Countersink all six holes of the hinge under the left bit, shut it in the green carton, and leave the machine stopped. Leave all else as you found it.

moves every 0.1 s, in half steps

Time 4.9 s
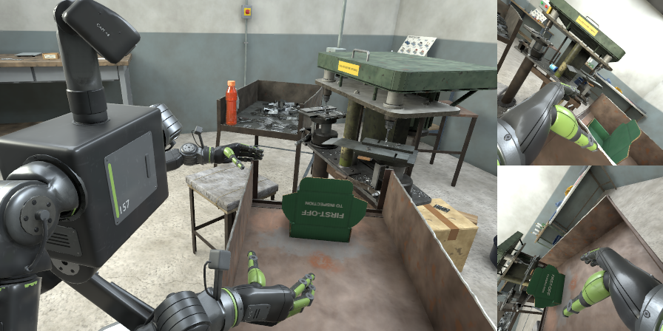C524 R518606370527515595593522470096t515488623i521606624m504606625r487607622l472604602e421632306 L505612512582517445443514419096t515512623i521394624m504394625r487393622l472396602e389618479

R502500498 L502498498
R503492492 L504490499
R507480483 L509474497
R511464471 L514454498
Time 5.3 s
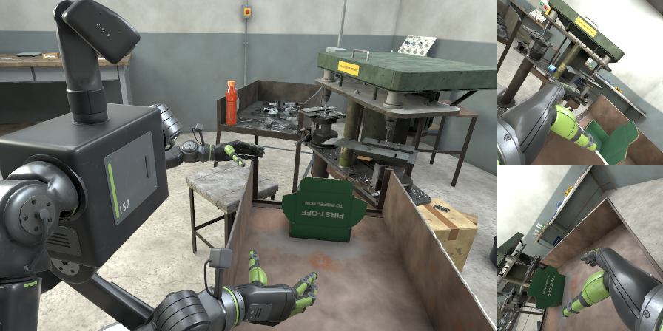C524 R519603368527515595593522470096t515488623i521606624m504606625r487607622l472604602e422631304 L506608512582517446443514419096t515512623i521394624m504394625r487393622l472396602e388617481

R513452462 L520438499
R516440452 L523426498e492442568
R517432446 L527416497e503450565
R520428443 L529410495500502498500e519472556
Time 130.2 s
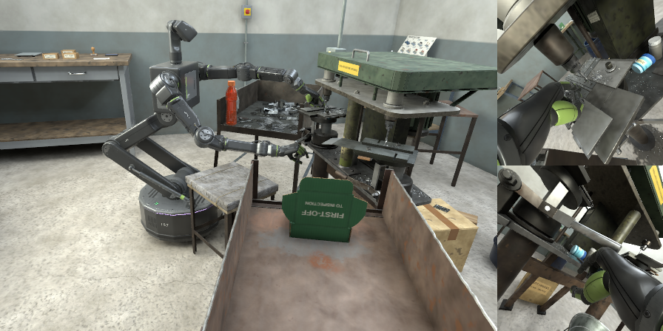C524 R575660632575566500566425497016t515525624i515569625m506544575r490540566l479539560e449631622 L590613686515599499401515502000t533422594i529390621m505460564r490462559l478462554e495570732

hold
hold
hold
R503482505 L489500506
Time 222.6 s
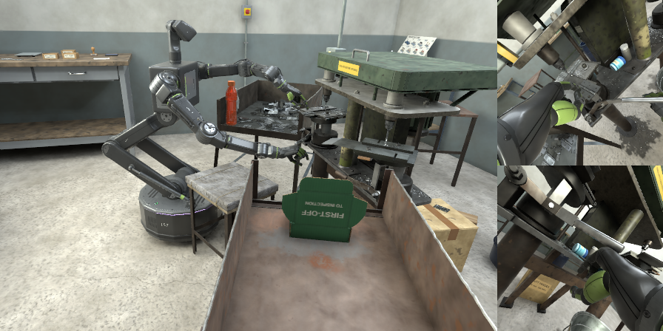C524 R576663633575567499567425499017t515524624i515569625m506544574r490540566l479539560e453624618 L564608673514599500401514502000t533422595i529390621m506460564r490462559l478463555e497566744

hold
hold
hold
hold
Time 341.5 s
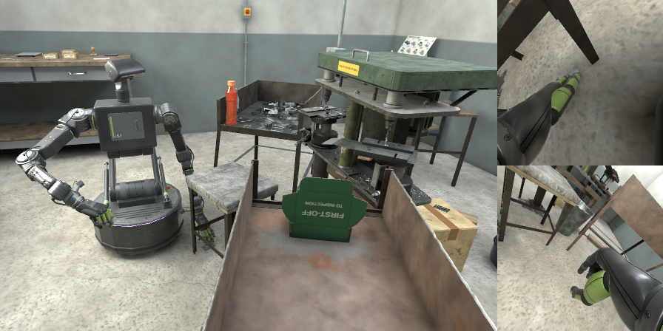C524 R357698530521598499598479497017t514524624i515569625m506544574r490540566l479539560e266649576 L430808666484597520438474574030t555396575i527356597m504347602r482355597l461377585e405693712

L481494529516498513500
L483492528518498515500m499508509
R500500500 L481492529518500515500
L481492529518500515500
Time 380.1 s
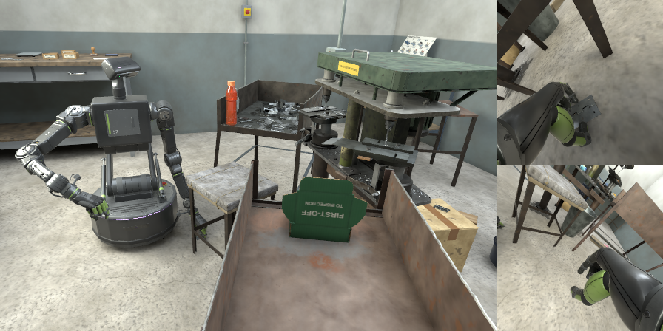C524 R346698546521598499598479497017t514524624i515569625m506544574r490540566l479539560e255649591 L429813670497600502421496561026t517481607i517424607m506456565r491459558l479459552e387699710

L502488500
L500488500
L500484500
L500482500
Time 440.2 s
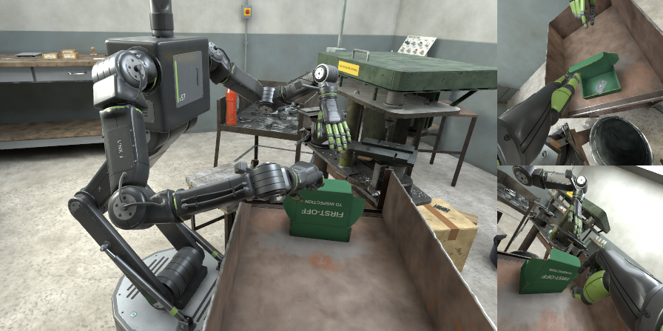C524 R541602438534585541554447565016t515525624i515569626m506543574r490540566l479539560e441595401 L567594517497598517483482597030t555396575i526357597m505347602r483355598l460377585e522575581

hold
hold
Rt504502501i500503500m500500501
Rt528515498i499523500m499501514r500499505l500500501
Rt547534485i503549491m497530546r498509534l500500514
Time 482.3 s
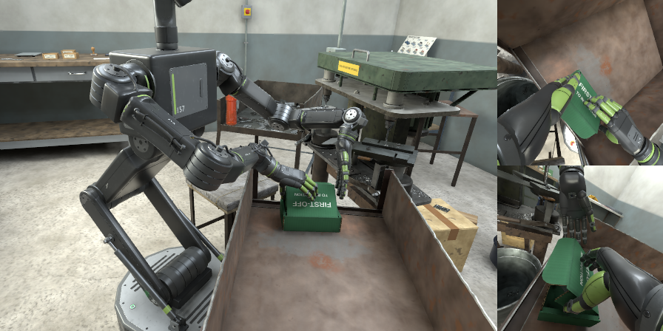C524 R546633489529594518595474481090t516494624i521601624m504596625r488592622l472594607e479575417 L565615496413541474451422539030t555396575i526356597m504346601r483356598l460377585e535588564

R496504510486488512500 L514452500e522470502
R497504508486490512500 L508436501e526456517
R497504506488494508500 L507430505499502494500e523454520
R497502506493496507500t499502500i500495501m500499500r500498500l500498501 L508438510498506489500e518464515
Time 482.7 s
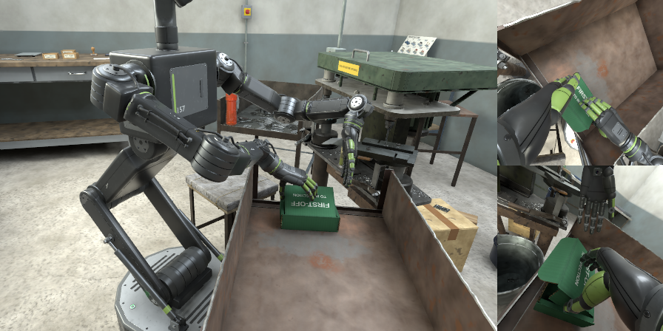C524 R546635491521597510597480490089t516494624i520601624m504596625r488592622l472594607e483572420 L568603496413543474450423540030t555396575i526356597m504347602r483355597l460377585e540580566

L505458509495512481500
R498498500 L501480504494516475500
R497494495504500499500t500502501 L500488502493518470500
R495488491512500500500t500502501i501496501 L497490504493518470500
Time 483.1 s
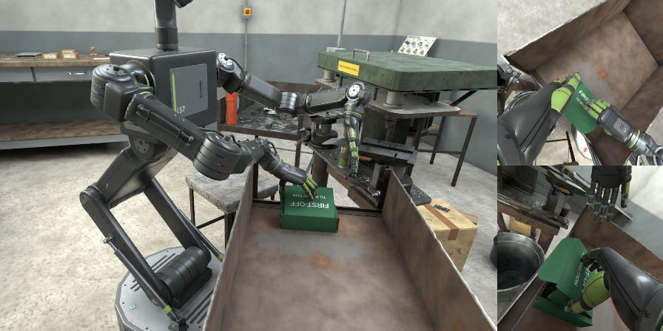C524 R546635491520597510598481491087t515495624i520599625m504596625r488590622l472592608e483571419 L570598498420556481442434549030t555396575i526356597m504347602r483355597l460377585e541577569

R494482487518502499500 L497490504493518470500
R495478483525504498500e478498462 L499490504493520470500
R495476481527504499500 L499490506491518470500
R496476477527502499500 L499492508491518470500
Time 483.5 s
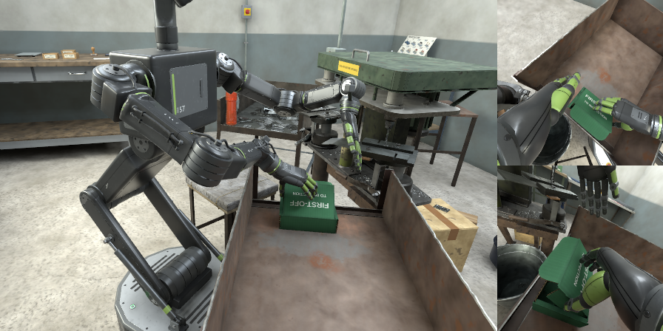C524 R545630488521594525597482485086t515496625i520597625m504596625r488590622l472592608e479571411 L570597499432572487437452561030t555396575i526356597m504347602r483355597l460377585e539576573

R494480479527502499500 L497494506493518470500
R496482479525504498500i500501500m500503500r500509500l500507497 L499494506493518470500
R495486483518502499500i500499500m500499500r500500499l500501500 L499492508493518470500
R496488487512502500500m500499500r500498500 L498494510493518470500
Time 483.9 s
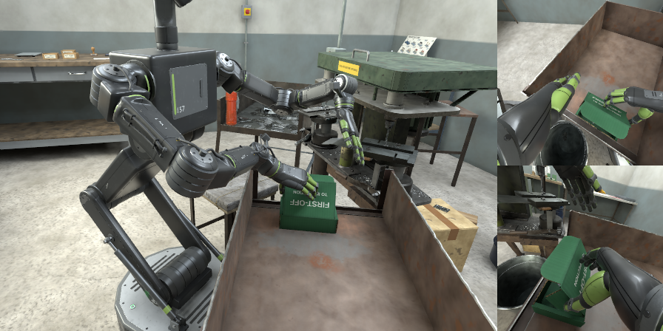C524 R544627484523588541597484481086t515496625i521597625m504597625r488595622l472596607e472573404 L571596501449585491437470571030t555396575i526356597m504347602r483355597l460377585e537576578

Ri500501500m500501500r500504500l500503499 L499494508493518470500
R498496498502500500500 L499494508493518470500
R498498500t500499500m500503500l500505498 L499494508493518470500
L499496508493518470500
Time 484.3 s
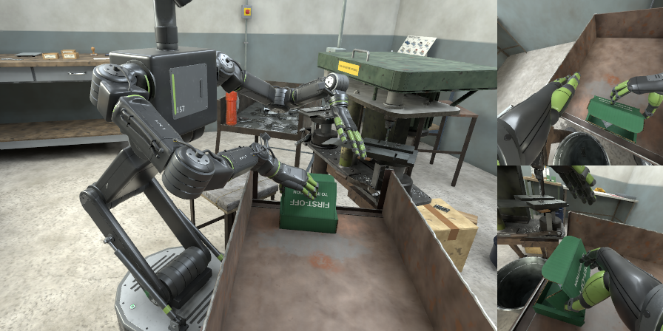C524 R544626484523587543597485480087t515496625i521598625m504598625r487599622l472598606e471573403 L572596503468594491442488581030t555396575i526356597m504347602r483355597l460377585e534576584

L497496508493518470500
L496496510493518470500
L498496510493520470500
L499496508493518472500
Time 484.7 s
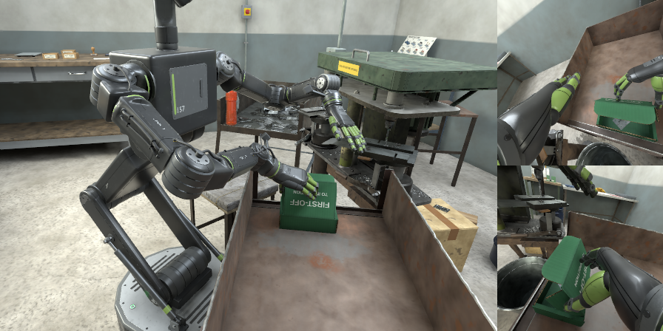C524 R544626484523587543597485480088t515495625i521598625m504598625r487599622l472599605e471573403 L573596505488599489453505588030t555396575i526356597m504347602r483355597l460377585e529575591

L497496508492516474500
L499496508494514477500
L499498506497510483500
L498498502498508489500
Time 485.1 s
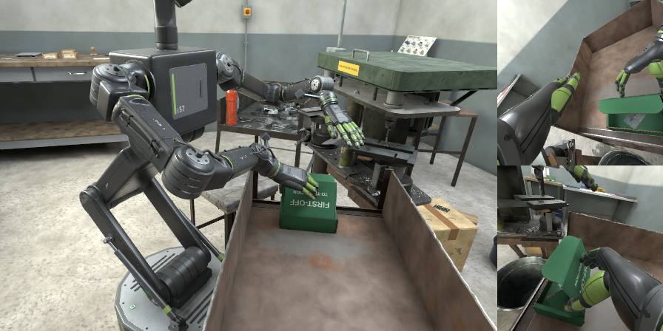C524 R544626484523587543597485480088t515495625i521598625m504598625r487599622l472599605e471573403 L574596507504599485464516592030t555396575i526356597m504347602r483355597l460377585e525574596

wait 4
L498498500
hold
L498498500
hold
L498498500
hold
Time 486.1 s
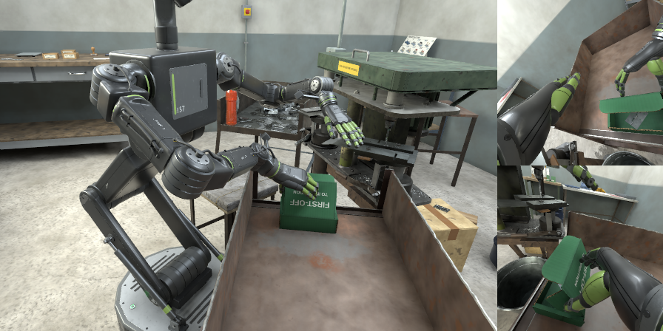C524 R544626484523587543597485480088t515495625i521598625m504598625r487599622l472599605e471573403 L574596507505599484466517593030t555396575i526356597m504347602r483355597l460377585e525574596

Lt503502501i500502502m500500501
Lt519519511i498510510m500506507r500502503
Lt522547530i497520518m500518515r501511511l502503504
Lt500575543i496527520m500534520r503523518l505507508
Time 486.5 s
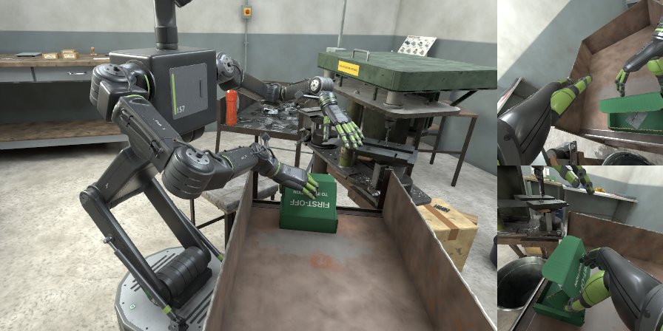C524 R544626484523587543597485480088t515495625i521598625m504598625r487599622l472599605e471573403 L574596507505599484466517593045t576424593i524370611m504359613r483361605l461378587e525574596

Lt457590540i496526516m500535516r504525517l509513513
Lt445572522i498519510m500525509r503525513l509515513
Ri501500500 Lt458543505m500515503r502517507l506511509
Lt481520497i500504502r501511504l503507505
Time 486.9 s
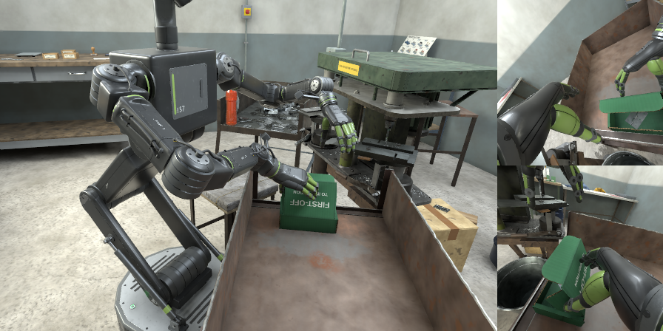C524 R544626484523587543597485480088t515495625i521598625m504598625r487599622l472599605e471573403 L574596507505599484466517593096t523507625i521393624m504392626r487391621l471394601e525574596

Lt489508498
R492498501502500500500 Ll501500500
R479498502502502500500
R471498505502504502500e495504495
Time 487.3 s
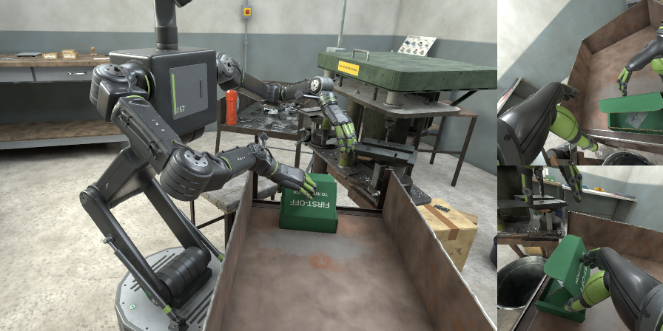C524 R541626484523587544597485479088t515495625i521599625m504598625r487599622l472599605e470574402 L574596507505599484466517593096t515512623i521395624m504394625r488393622l472398603e525574596

R466496506504504503500
R466496506503502505500
R467498504503502505500i500499501
R468498507502502502500
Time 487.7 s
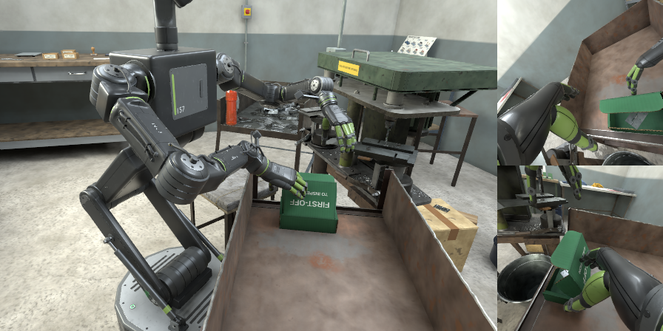C524 R535626486522587545596489476089t515495625i521600625m504598625r487599622l472599605e468576401 L574596507505599484466517593096t515512623i521395624m504394625r488393622l472398603e525575596

R472500509498502502500
R482502511493502503500
R489504514489502502500
R495506517488500500500i500496501
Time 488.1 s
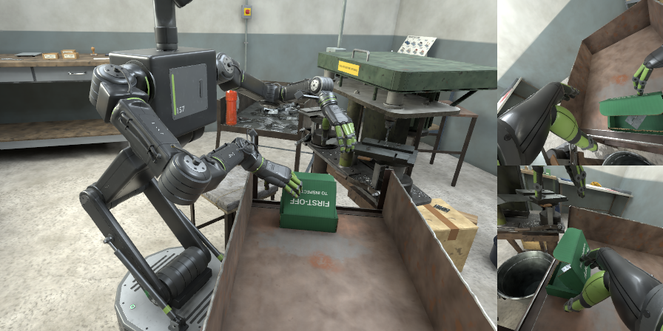C524 R532626488522589540596488475090t515495625i521601625m504598625r487599622l472599605e469577403 L574596507505599484466517593096t515512623i521395624m504394625r488393622l472398603e525575596

R495506515488498500500i500495501e523494522
R496504511492498501500
Ri500495501
Ri500495500
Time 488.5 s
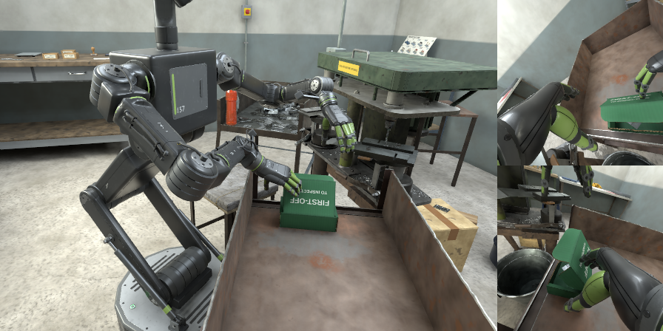C524 R532627489522591536596487476089t515495625i521600625m504598625r487599622l472599605e472577406 L574596507505599484466517593096t515512623i521395624m504394625r488393622l472398603e525575596

hold
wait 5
Ri501498501
hold
Ri501499501
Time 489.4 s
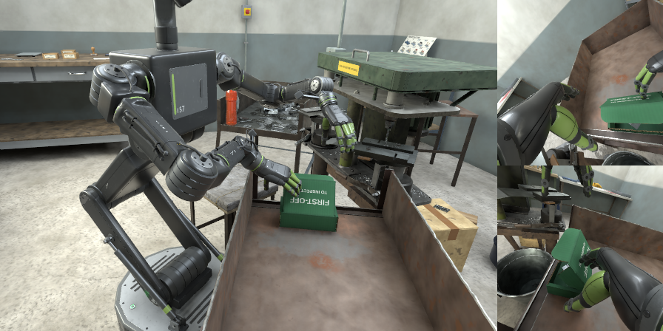C524 R532627489522591536596487476088t515495625i521597626m504598625r487599622l472599605e472577406 L574596507505599484466517593096t515512623i521395624m504394625r488393622l472397603e525575596

hold
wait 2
Ri499500500
hold
hold
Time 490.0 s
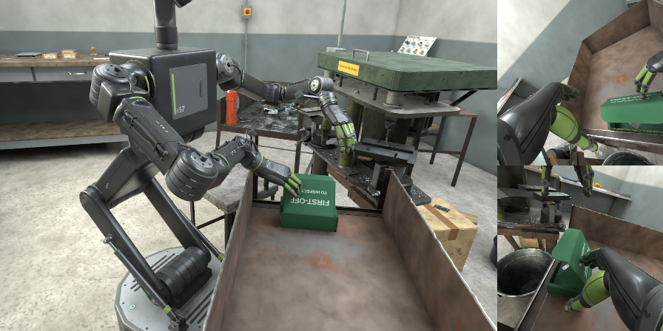C524 R532627489522591536596487476088t515495625i520597626m504598625r487599622l472599605e472577406 L574596507505599484466517593096t515512623i521395624m504394625r488393622l472397603e525575596

Ri501501500
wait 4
Ri500501499
hold
hold
hold
Ri501500500
hold
hold
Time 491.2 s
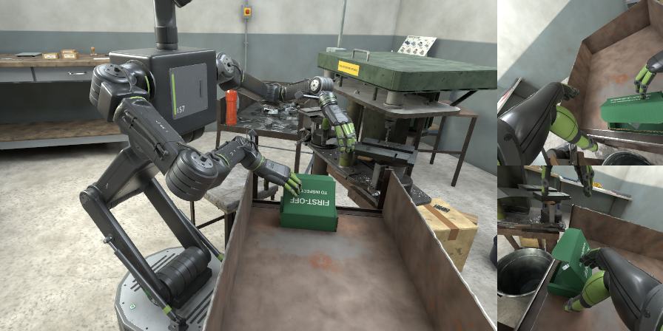C524 R532627490521591536596487476088t515495625i521599625m504598625r487599622l472599605e472577406 L574596507505599484466517593096t515512623i521395624m504394625r488393622l472397603e525575596

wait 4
Ri500500501
hold
hold
hold
Ri500499500
hold
hold
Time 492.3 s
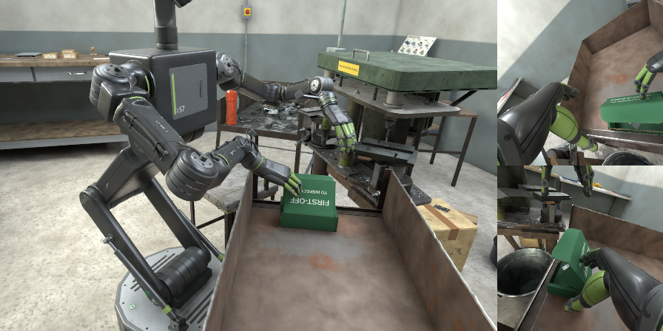C524 R532627489522591536596487476088t515495625i521598626m504598625r487599622l472599605e472577406 L574596507505599484466517593096t515512623i521395624m504394625r488393622l472397603e525575596

hold
hold
Ri500500499
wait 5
Ri500499501
hold
hold
hold
Ri501499500
hold
hold
hold
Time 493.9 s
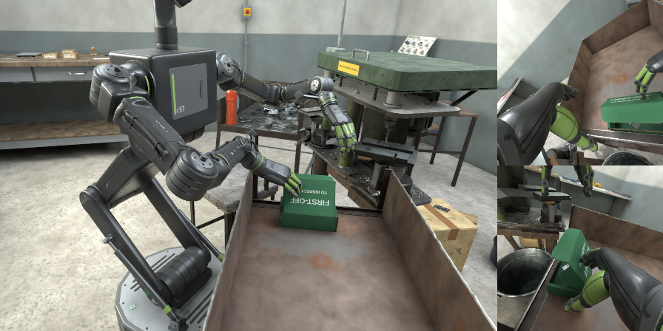C524 R532627489521591536596487476088t515495625i521599625m504598625r487599622l472599605e472577406 L574596507505599484466517593096t515512623i521395624m504394625r488393622l472397603e525575596

hold
hold
hold
hold
hold
hold
hold
hold
Ri500499501
hold
hold
Ri500499500
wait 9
Ri500500499
hold
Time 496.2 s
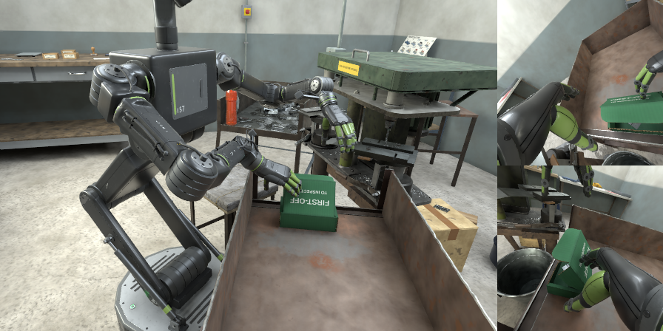C524 R532627489521591536596487476088t515495625i521598625m504598625r487599622l472599605e472577406 L574596507505599484466517593096t515512623i521395624m504394625r488393622l472397603e525575596

hold
hold
hold
Ri501499501
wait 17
Ri499500500
hold
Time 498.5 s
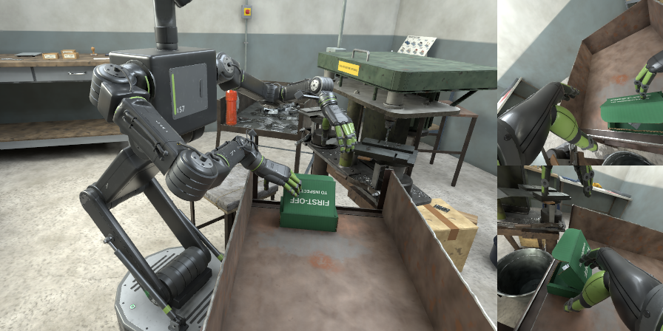C524 R532627489521591536596487476088t515495625i521598625m504598625r487599622l472599605e472577406 L574596507505599484466517593096t515512623i521395624m504394625r488393622l472397603e525575596

hold
hold
Ri501500500
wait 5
Ri501499500
hold
hold
hold
hold
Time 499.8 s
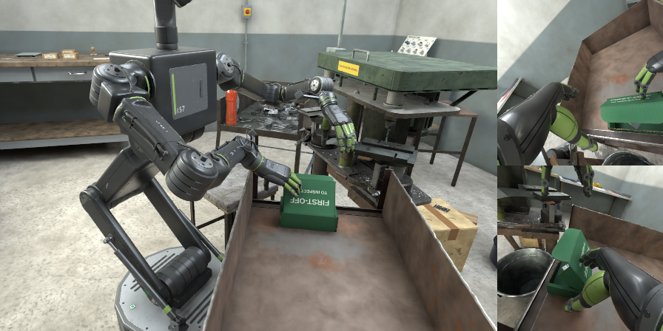C524 R532627489521591536596487476088t515495625i521599625m504598625r487599622l472599605e472577406 L574596507505599484466517593096t515512623i521395624m504394625r488393622l472397603e525575596

hold
hold
hold
hold
hold
Ri500499501
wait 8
Ri500500499
hold
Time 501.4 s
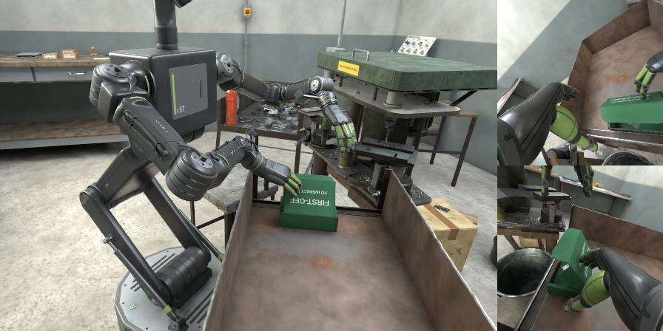C524 R532627489522591536596487476088t515495625i521598625m504598625r487599622l472599605e472577406 L574596507505599484466517593096t515512623i521395624m504394625r488393622l472397603e525575596

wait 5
Ri500500501
hold
hold
R499502504496500499500 L490504496502506498500t500496501i500502501m500502500r500502500l500502501
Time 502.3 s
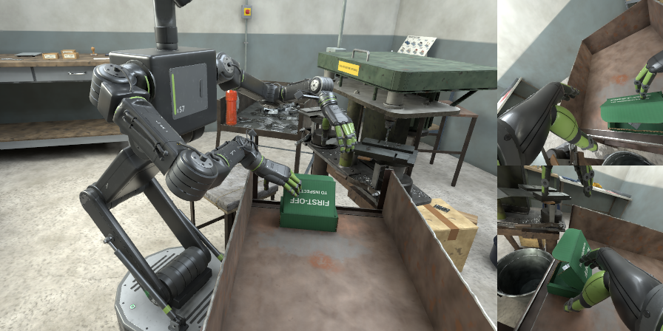C524 R532627490521591536596487476088t515495625i521599626m504598625r487599622l472599605e472577406 L574596507505599484466517593096t515512623i521395624m504394625r488393622l472397603e525575596

R499504508492500501500 L483510491504512499500t500482502i500512501m500512500r500512500l500510505
R498506510490500500500 L474516487508518501500l500510505
R498506510488500500500i501499500 L468522484510522502500t500486501i500512500m500511500r500511500l500511504
R499508508490500500500 L463526481512526502500t500490500i500510500m500512500r500511500l500511502
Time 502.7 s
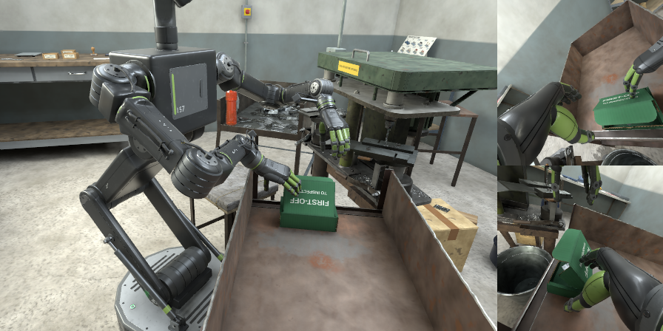C524 R532629491522593529596485476088t515495625i521599626m504598625r487599622l472599605e474577410 L570600504503599488478512597074t515495625i521408626m504406625r488405622l472408608e526576594

R499506508492500501500 L459528481512530502500t500489500i500511500m500512500r500511500l500512501
Ri501499500 L457530478512532500500t500489500i500511500m500512500r500511500l500512500
L459530479512530500500t500490500i500511500m500512500r500512500l500504500
L467526482512526502500t500498500i500502500m500501500r500507500
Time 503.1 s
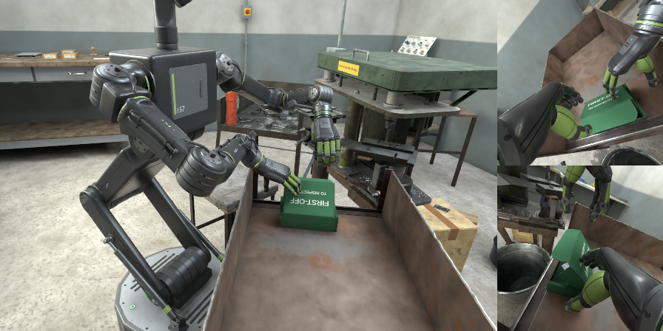C524 R532630492522594525596484477089t515495625i521599625m504598625r487599622l472599605e476577412 L561607501501600497501503600047t515483625i521421626m504420626r488419622l472422609e528579589

L476522488510520502500t501484497i499509499m500505499r500507500l500502500
Ri500498500 L481520493506512501500t500499499i500503499m500502499
L487522496502506500500t501484496i500511498m500508499
L490524496t499505501i500500501m500503500
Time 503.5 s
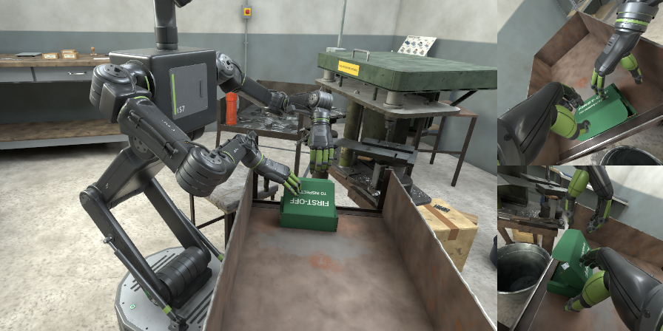C524 R532630492522594525596484477088t515495625i521599625m504598625r487599622l472599605e476577412 L557612499500600502512498599033t516475623i521428625m504425625r488426622l472424609e529581586

L494524499500502500500t500494499i500503500m500501500
L496514499t499508502i500496501m500500501
Li500498500
Ri500498501
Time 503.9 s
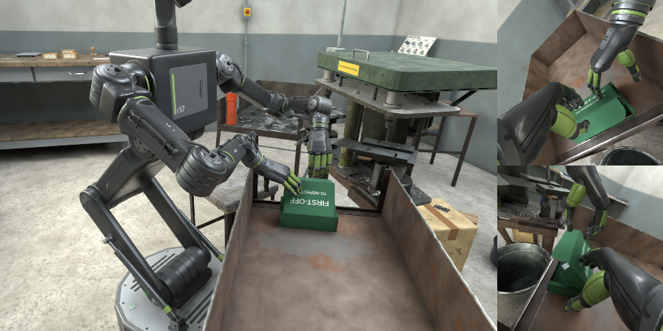C524 R532630492522594525596484477088t515495625i521599625m504598625r487599622l472599605e476577412 L556616499500600502513498599034t515476624i521428625m504427625r488426622l472424609e528582586

hold
hold
L498498500
Ri500498500 L498510500
L498520500
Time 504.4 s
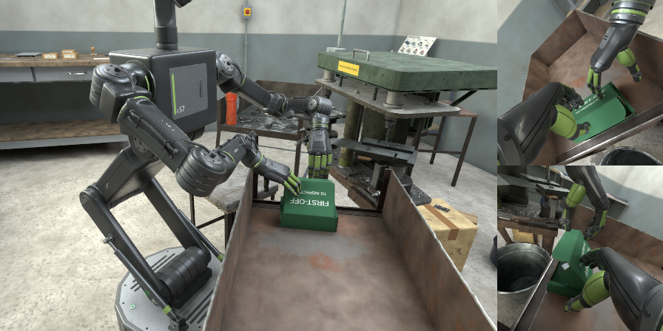C524 R532630492522594525596484477088t515495625i521599625m504598625r487599622l472599605e476577412 L556617499500600502512498599037t515479625i521427625m504427626r488426622l472424609e528583586

L498524500
L498522502
Ri501498501 L498514500
hold
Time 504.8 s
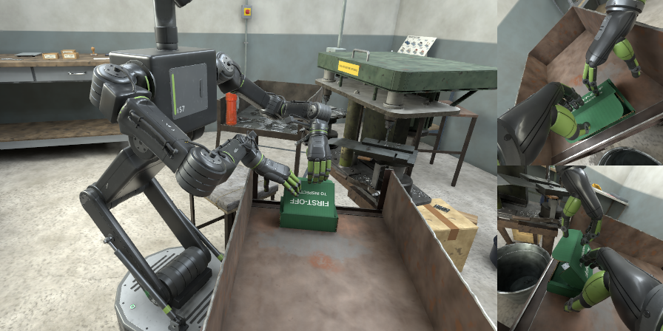C524 R532630492522594525596484477088t515495625i521599625m504598625r487599622l472599605e476577412 L557621499500600502512498599037t515479625i521427625m504427626r488426622l472424609e527584586

L498498500
hold
L498498500502500500500
L498500500506500499500
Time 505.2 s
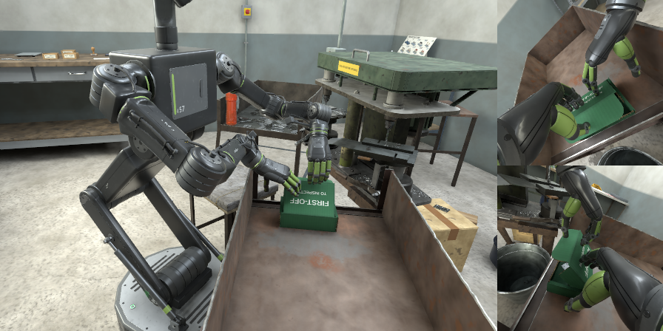C524 R532630492522594525596484477088t515495625i521598626m504598625r487599622l472599605e476577412 L557622499500600503512497599037t515479625i521427625m504427626r488426622l472424609e527584586

L498504498511498498500
L501506496517498497500
L501508496519500497500
Ri500498500 L500508498517500497500
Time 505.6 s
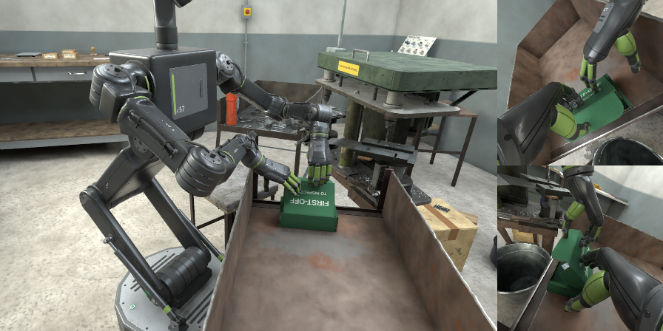C524 R532630492522594525596484477088t515495625i521598626m504598625r487599622l472599605e476577412 L557624499502599515512485598037t515479625i521427625m504427626r488426622l472424609e529584582

R498498500 L498506500513500498500
R497492493506500499500i500500499
R498486487514502498500i500502500 Lm499500500
R498480477523502498500i500502500
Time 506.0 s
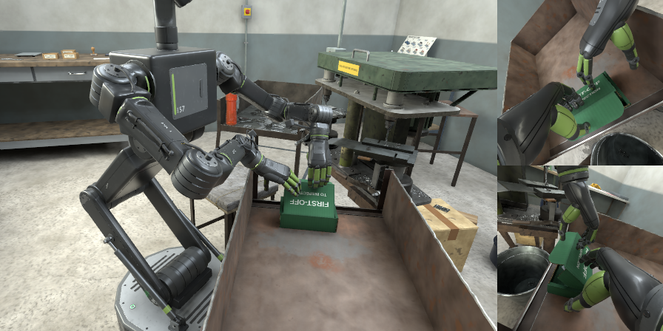C524 R532628491522592532596485475088t515495625i521598625m504598625r487599622l472599605e474578410 L557624499502598519512481598037t515479625i521427625m504427626r488426622l472424609e530585580

R498474467527502499500e462494449
R502460443529504497500e452480435
R505450424527506497500e440470425 Lm500501499
R506450420525506496500e439468431
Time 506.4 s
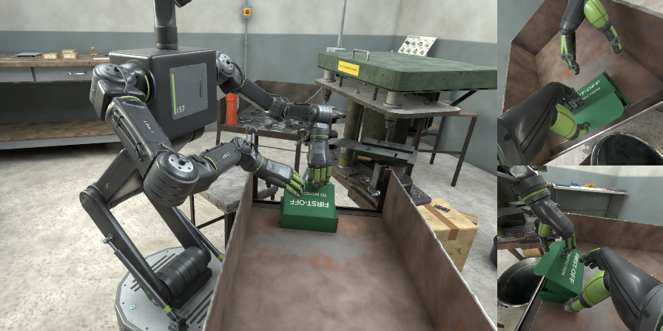C524 R533619478526583549595489469088t515495625i521598626m504598625r487599622l472599605e463574396 L557624499502598518512481598037t515479625i521427625m504427625r488426622l472424609e530585580

R506456430521504496500
R505466446515504496500 L498498500
R503476462511502498500
R501488482
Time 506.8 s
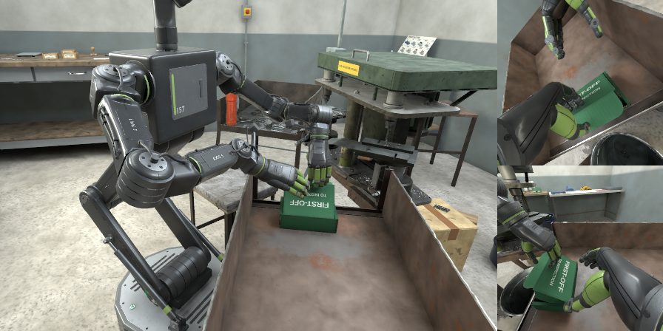C524 R534613468528577557594490466088t515495625i521598626m504598625r487599622l472599605e453569387 L557624499502598519512481598037t515479625i521427625m504427625r488426622l472424609e530585580

Lm501501501
R498498500
hold
hold
Rt517510502i500508497m500504500
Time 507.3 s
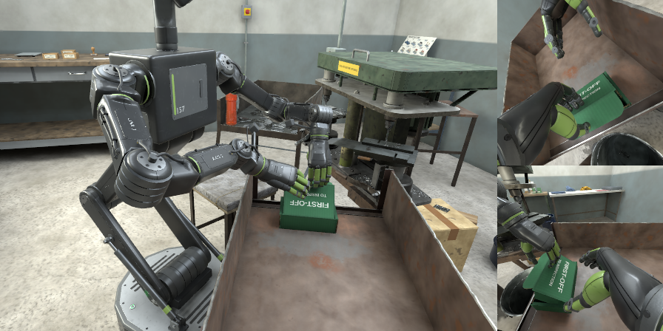C524 R534613468528577557594490467088t515495625i521598626m504598625r487599622l472599605e453569386 L557624499502598518512481598037t515479625i521427625m504427626r488426622l472424609e530585580

Rt545534496i502519493m500514499r499509498l499502499
Rt557562479i504536480m500534492r498519495l496507496 Lm500501500
Rt539581459i505535476m500542484r496536484l491517487
Rt501577454i503523482m501535482r496530484l490518485
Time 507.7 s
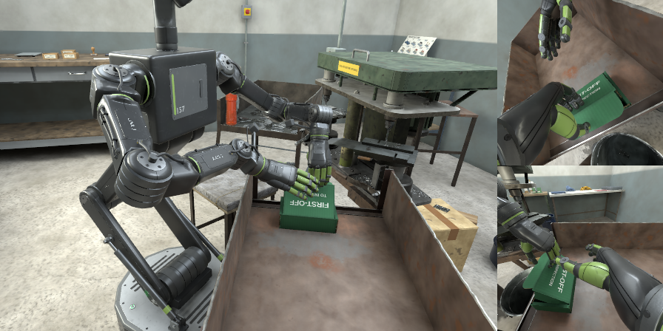C524 R534613468528577557594491467055t579567597i526636604m504638615r485627612l466611598e453569386 L557624499502598518512481598037t515479625i521427625m504427626r488426622l472424609e530585580

Rm501517488r497524483l492516485
Rt481522487i501504495m500509492r499512489
Rt488507498i501503496m500506494l499504495 Lm499500499
R498498500502502500500t494503499r500502497
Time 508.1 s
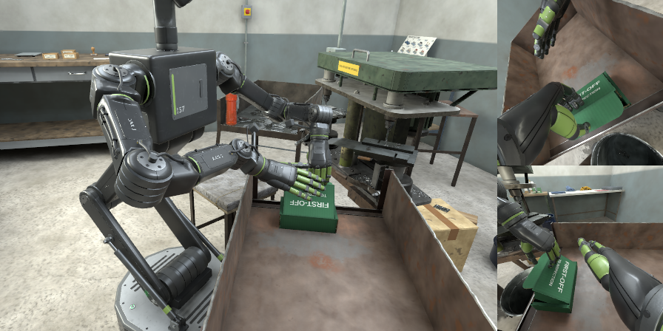C524 R534613468528577557594491466031t558602576i527643597m504653603r483644598l460622586e453569387 L557624499502598518512481598037t515479625i521427625m504427625r488426622l472424609e530585580

R502500500505504505500i500501499
R506502501509508508500
R511504504512512512500
R513506504517514517500t500501499
